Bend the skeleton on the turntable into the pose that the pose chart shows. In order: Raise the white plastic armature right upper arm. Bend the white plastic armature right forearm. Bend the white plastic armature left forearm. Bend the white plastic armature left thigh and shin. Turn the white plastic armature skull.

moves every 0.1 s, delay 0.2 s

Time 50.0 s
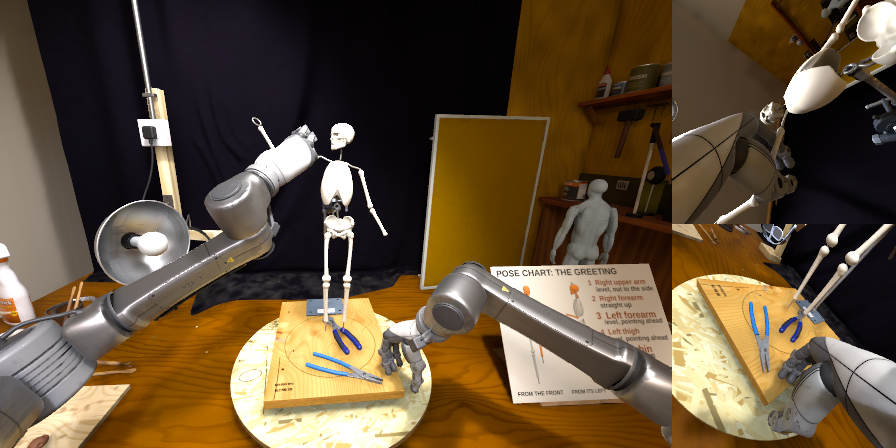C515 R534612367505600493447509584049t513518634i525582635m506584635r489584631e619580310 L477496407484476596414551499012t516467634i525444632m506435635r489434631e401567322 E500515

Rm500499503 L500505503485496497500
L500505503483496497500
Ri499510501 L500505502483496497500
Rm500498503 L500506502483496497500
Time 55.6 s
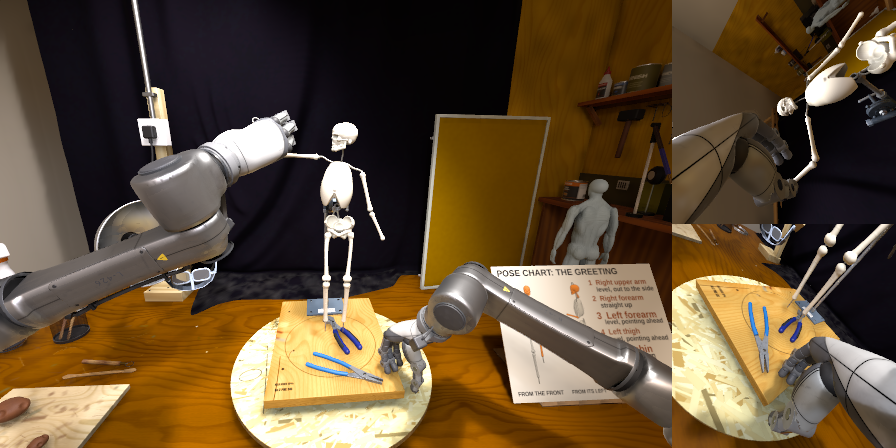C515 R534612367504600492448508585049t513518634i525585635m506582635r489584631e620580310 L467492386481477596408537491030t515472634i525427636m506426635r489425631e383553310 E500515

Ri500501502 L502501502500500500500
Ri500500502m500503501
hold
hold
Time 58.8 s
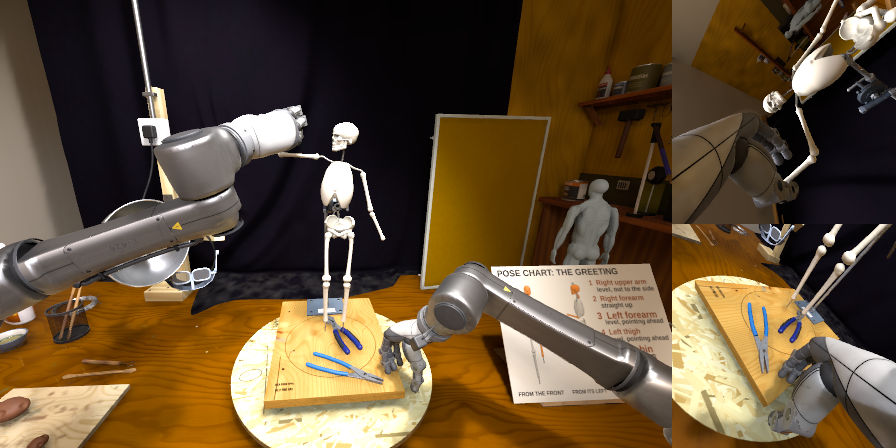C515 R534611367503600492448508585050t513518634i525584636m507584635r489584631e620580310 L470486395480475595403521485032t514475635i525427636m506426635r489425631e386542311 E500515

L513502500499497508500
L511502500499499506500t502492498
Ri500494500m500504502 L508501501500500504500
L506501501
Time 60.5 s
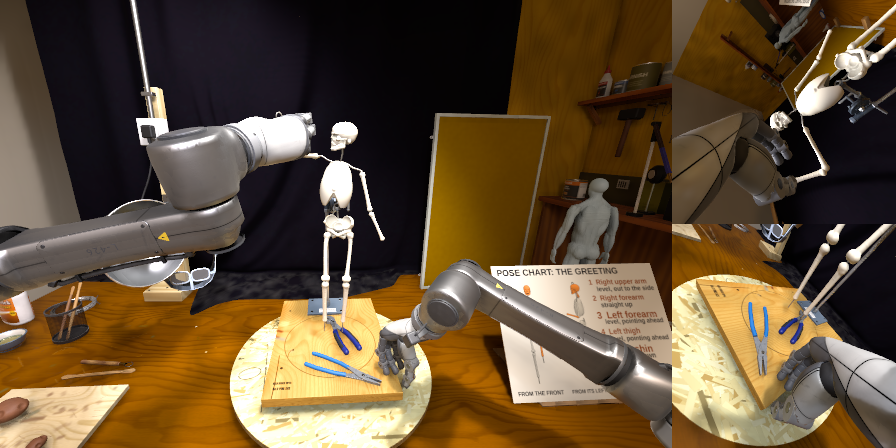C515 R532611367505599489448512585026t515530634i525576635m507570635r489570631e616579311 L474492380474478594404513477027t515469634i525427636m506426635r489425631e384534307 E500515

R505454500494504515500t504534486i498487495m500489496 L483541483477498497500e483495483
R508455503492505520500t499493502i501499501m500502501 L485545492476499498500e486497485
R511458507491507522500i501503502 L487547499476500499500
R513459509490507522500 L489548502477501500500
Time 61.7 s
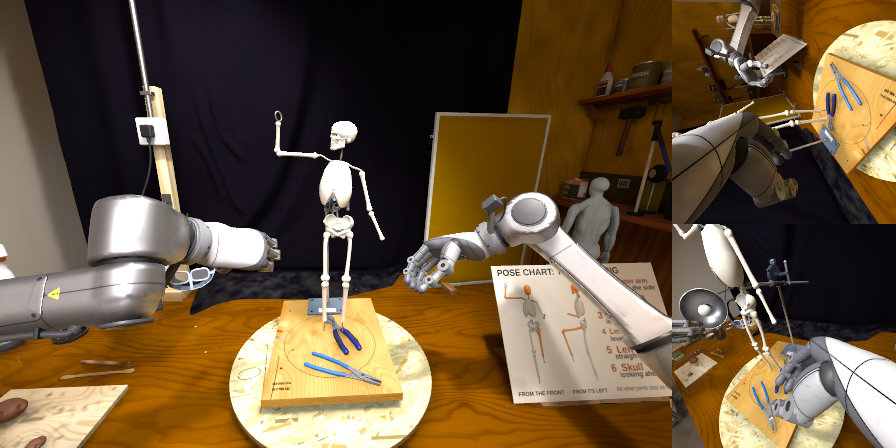C515 R540559374433565466464512593019t516533634i525568635m506568636r489569631e621575308 L457553372482552584402497480029t515472634i525427636m506426635r489425631e364541287 E500515

R494472526490512519500 L484549502495505499500e490518488
R487482529490513518500 L485550502494504499500e493519492
R485489527492511514500 L487550502493503499500e496517496
R487491523496507508500 L489550502492503500500e499511500
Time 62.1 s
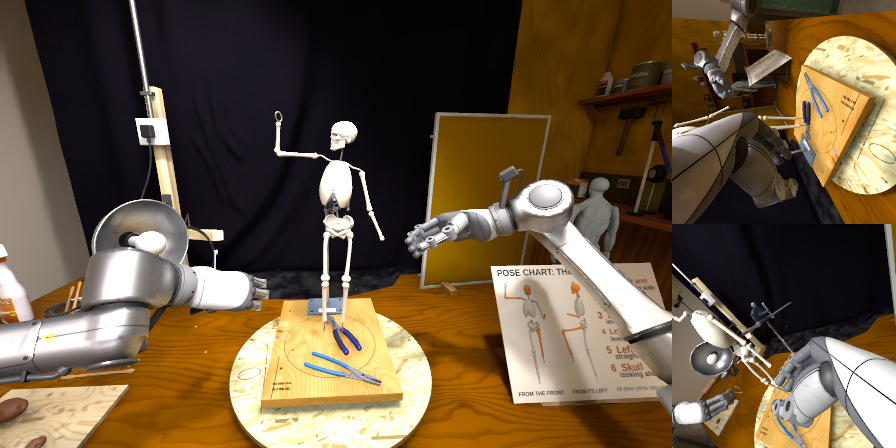C515 R540542383412537471476519595019t516533634i525568635m506568636r489569631e617574311 L450575373490558581401498490029t515472634i525427636m506426635r489425631e359548281 E500515

R490492519499505504500 L489548502492502501500e501512503
R492494515 L489547503493500501500
R494496509500502500500 L490544504495499502500
R497499503 L491538504498499502500
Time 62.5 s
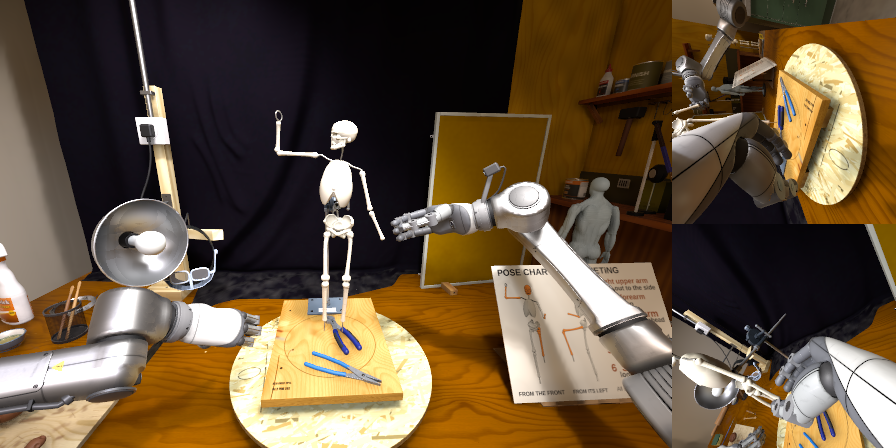C515 R535537394405522479484524596019t516533634i525568635m506568636r489569631e611574316 L445597374494567574400497494029t515472634i525427636m506426635r489425631e358554279 E500515

L493528502499499502500
L495520501
L496516501500499501500
L496514502500499501500
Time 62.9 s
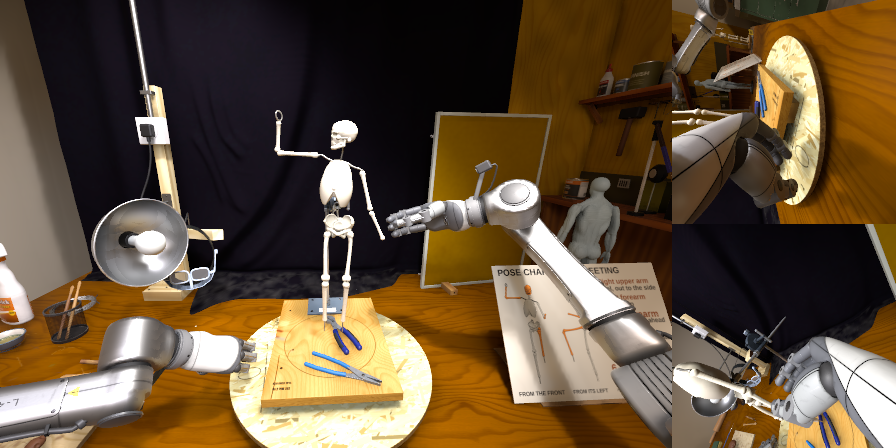C515 R533537397405522480486524596019t516533634i525568635m506568636r489569631e609572317 L441614376491570571400494493029t515472634i525427636m506426635r489425631e358562280 E500515

R500499499 L497512502
L498510501500499501500
L498509500499499501500
Li502498501
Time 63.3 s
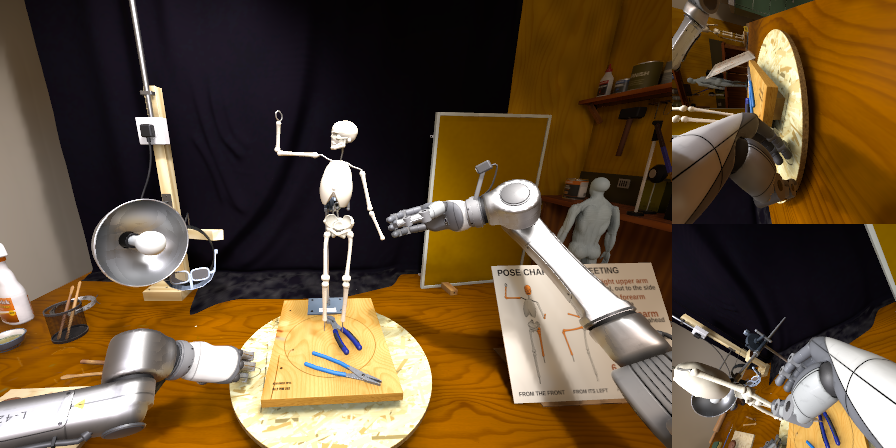C515 R533537397404522481486524596019t516533634i525568635m506568636r489569631e609573317 L439621377490570570400494493029t515472634i524428635m506426635r489425631e359566280 E500515

L497508500i502497501
Li502496501
Li503495501
hold
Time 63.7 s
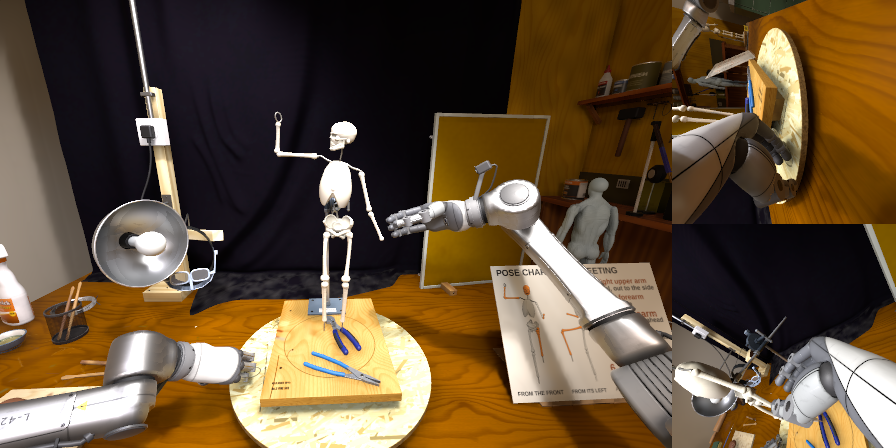C515 R533537397404522481486524596019t516533634i525568635m506568636r489569631e609573318 L439621378490570571400494492028t515472634i523429635m506426635r489425631e358567281 E500515

hold
R499500500 Li504495502
hold
Li505494502
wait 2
R493497496499501500500 Li505493502
R486495493499503500500
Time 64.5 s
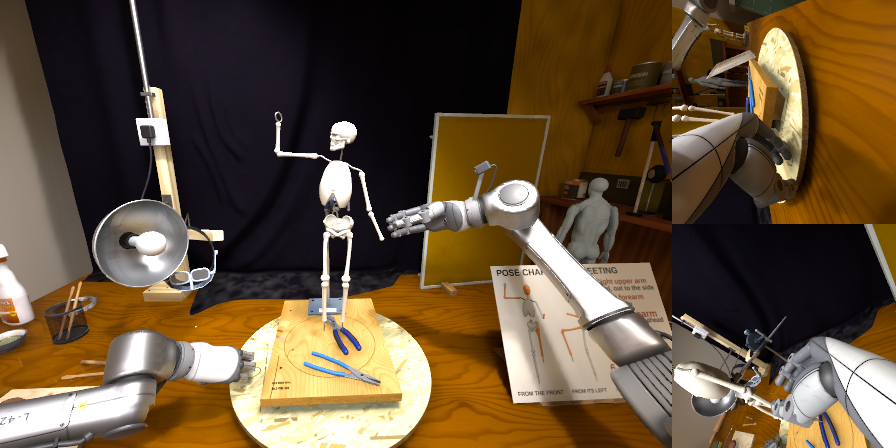C515 R533537397404522481486524596019t516533634i525568635m506568636r489569631e609573318 L439621378490570571400494492029t515472634i524428635m506426635r489425631e358567281 E500515

R483497494
R483501496 Li505492502
R485503498 Li505492501
R488503498
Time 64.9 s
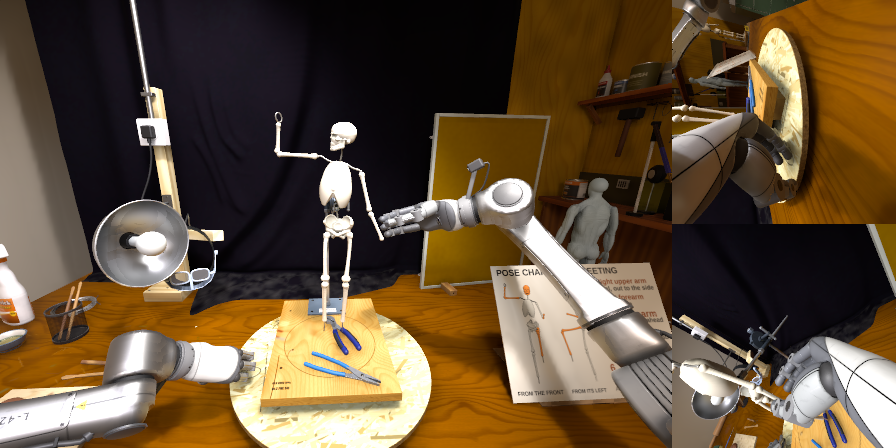C515 R527536395404522483489524596019t516533634i525568635m506568636r489569631e609573318 L439621378490570571400494492029t515472634i525428635m506426635r489425631e358567281 E500515

R493501498 Li505491501
hold
Li504491502
hold
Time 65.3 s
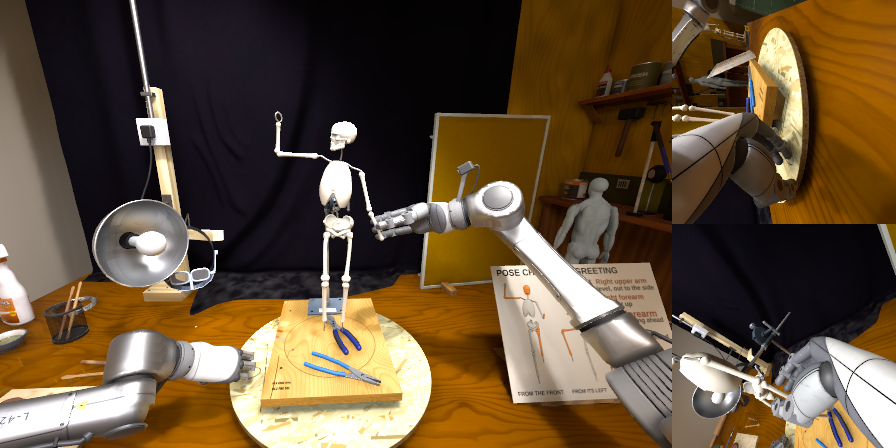C515 R523537394404522483488525596019t516533634i525568635m506568636r489569631e608573318 L439621378490570571400494492029t515472634i525427635m506426635r489425631e358567281 E500515

hold
hold
Li504491503
R500500501
Li504490503
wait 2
R499500499t501503500i500498500m500496499r500496500
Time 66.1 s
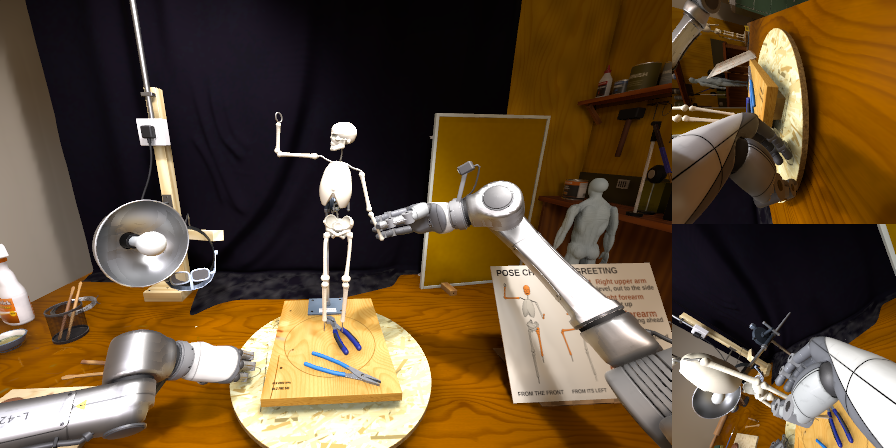C515 R524537395404522483488525596019t516533634i525568635m506568636r489569631e608573318 L439620378490570571400494492029t515472634i525428636m506426635r489425631e358567281 E500515

R499501499t501505501i500497501m500494500r500495500 Li504489501
Rt501505500i500497500r500495500
Rt501505500i500496500m500495500r500495500 Li504488501
Rt500501500i500498500m500499500r500496500
R499499499499500500500t501509497i499495498m500498498r500495500
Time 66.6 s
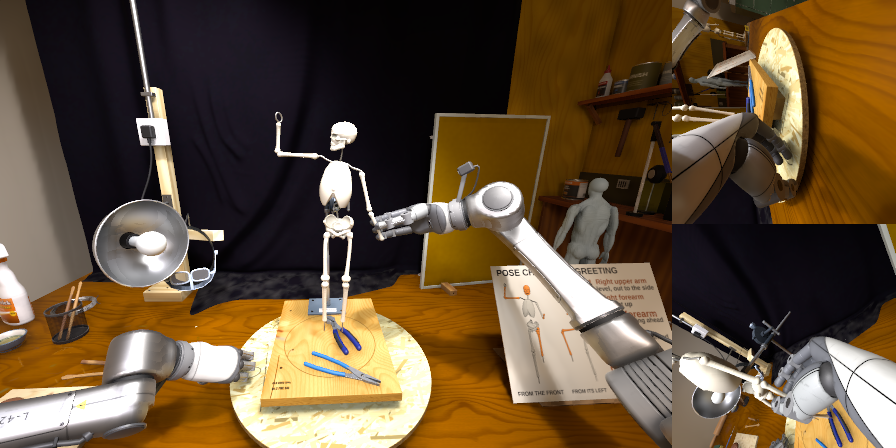C515 R523537394404522483488525596011t516537635i525566636m506563636r489565631e608574318 L439621378490570571400494492029t515472634i525427635m506426635r489425631e358567281 E500515

R499499499496501499500t502520492i498490496m500495497r500496498
R500500500493502499500t503528488i498486494m500492496r500494498 Li505488502
R500500501490503498500t503528487i498486494m499491496r500492497
R500500501486503498500t503529486r500492497
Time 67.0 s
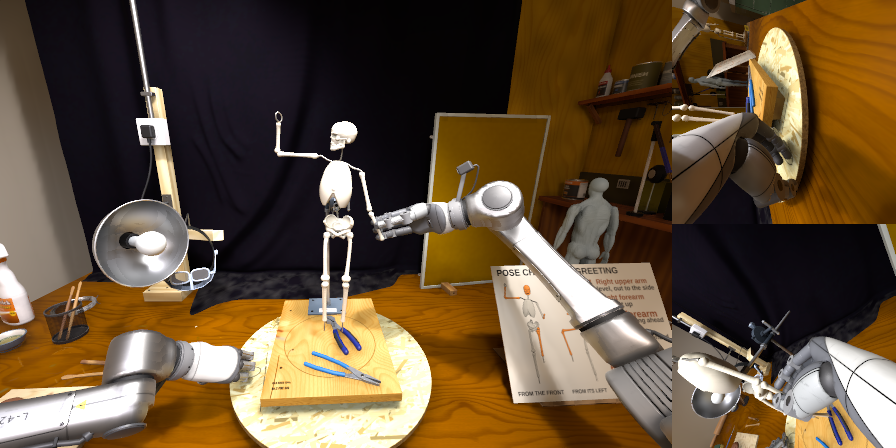C515 R523537394404522483489527596003t517542633i524561634m507562635r489563632e608573318 L439621378490570571400494492029t515472634i524427635m506426635r489425631e358566281 E500515

R500500499484504498500t503528486i499489495r500491496
R500501498483504499500t503528487i499491497m500492497
R500500497482504499500t502526488i499493497m500493497
R500500497482505499500t502525489i499494498r500492497
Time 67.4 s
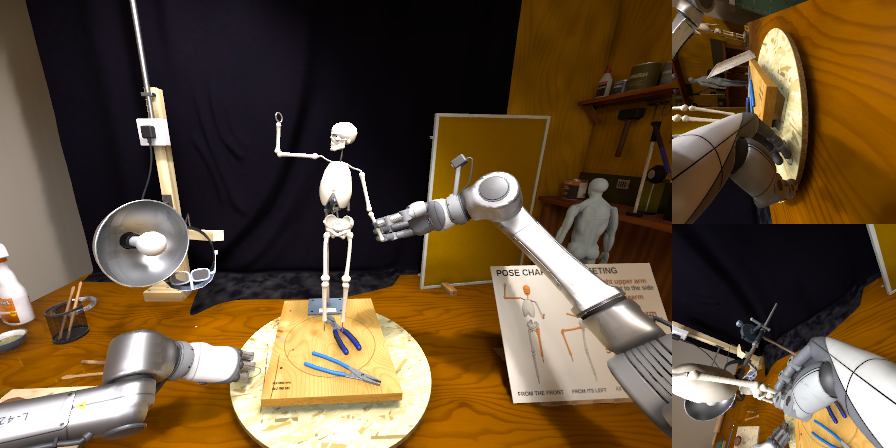C515 R523537394404521483494544589002t517541633i523558633m506561635r489564632e608567319 L439621378490570571400494492029t515472634i525427635m506426635r489425631e358567281 E500515

R500500497482505500500t502523490i500495498m500494497
R500500496482504500500t501521491i500497498m500495497 Li505488502
R499499496482504499500t501520492i500498499
R499499496482504499500t501519493r500492497e492491504
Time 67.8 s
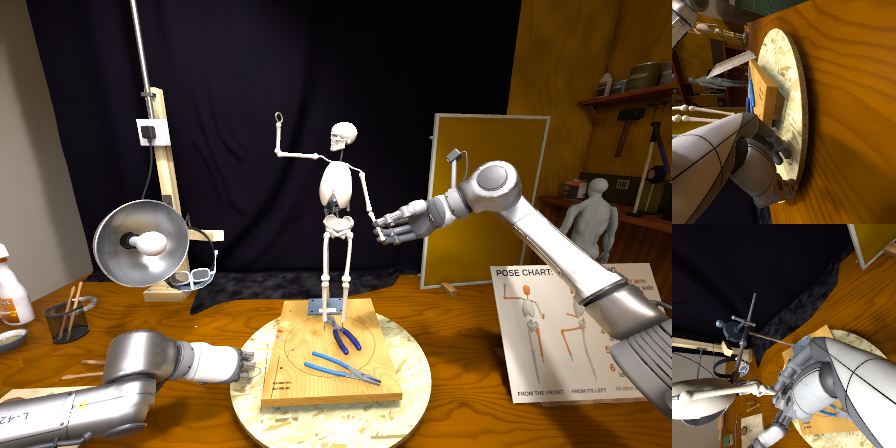C515 R523536393403517484499565576002t517541634i524558633m506561635r489565632e608562320 L439621378490570571400494492030t515472634i525426635m506426635r489425631e358567281 E500515

R500499497482504500500t501521492
R499499497482504500500t502522491i499496499
R499498496482505499500t502523490i499497499 Li506488503
R499498496482504499500t502523490
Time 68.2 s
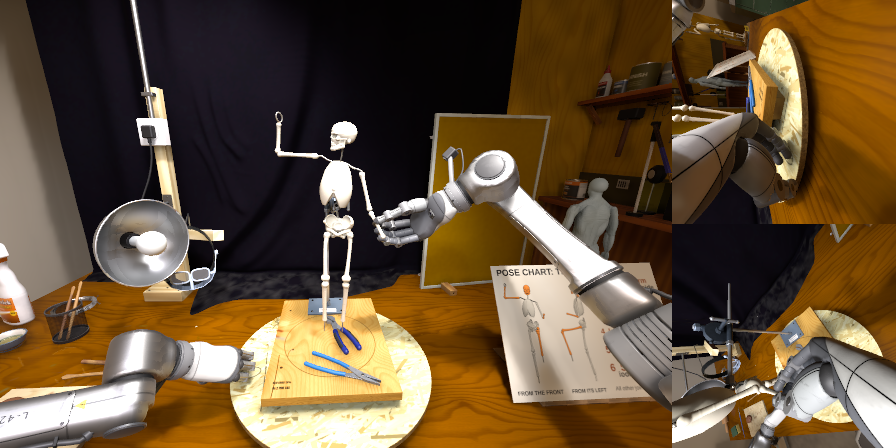C515 R523535391402513486503582557003t517540634i524558633m507561634r489565632e605558321 L439620378490570571400494492030t515472634i525426635m506426635r489425631e358566281 E500515

R499498497482504500500t502523491r500491496
R499498497482504500500t502523490
R499498498482504500500t502524490i500497499
R499498498482504499500t502524490 Li505488501
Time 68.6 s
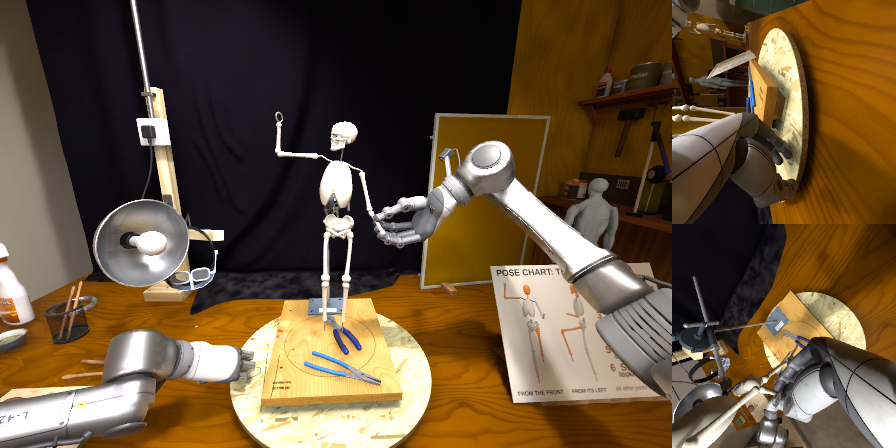C515 R523534389401510490506594534003t517540634i524557633m507561635r489565632e603554323 L439620378490570571400494492029t515472634i525427636m506426635r489425631e358566281 E500515

R499497498482504499500t502524490r500491496
R499497498482504500500t502524490 Li505487501
R499497498482504500500t502524490i500498499
R499497499482504500500t502523490r500492497
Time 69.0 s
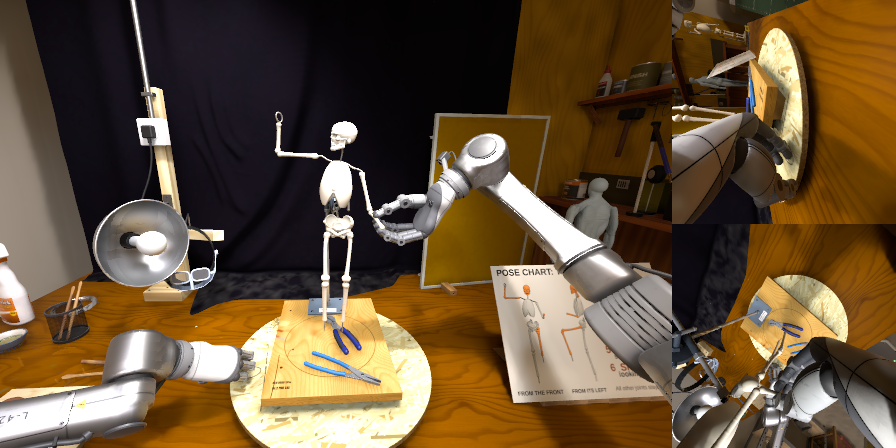C515 R522532388401508494508599508003t517540634i524557633m507561635r489565632e599550324 L439620378490570571400494492029t515472634i525427636m506426635r489425631e358566281 E500515

R499497499483504500500t501523490
R499498499485503500500t502523490
R499499499488502500500t502524490m499494497
R499499500492502500500t502524489r499491496
